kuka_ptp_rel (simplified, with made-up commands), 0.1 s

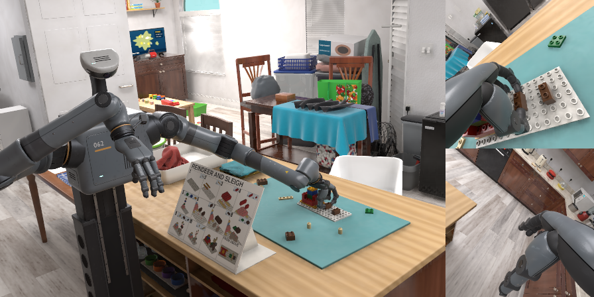R joints 75 67 -39 114 -108 97 -122, 495 -102 409, 0 0 -100, 100 0 0, 96, tips 17 -13 122, 29 106 123, 6 107 125, -18 107 121. L joints 5 61 -12 66 27 -71 92, 432 734 32, 0 0 -100, 8 -100 0, 14, tips 16 -25 108, 26 -66 110, 6 -45 63, -13 -42 56. Torso joints 755. Base. Camera 1560 -650 862, -76 58 -30, 63 78 -8

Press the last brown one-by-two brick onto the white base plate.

R: PTP_REL {A1 0.02, A2 0.02, A3 0.03, A4 0.08, A5 0.03, A6 0.04, A7 0.06}
L: PTP_REL {A1 -0.04, A2 -0.07, A3 -0.01, A4 -0.06, A5 -0.06, A6 0.12, A7 0.04}
L: GRIP(0.0)
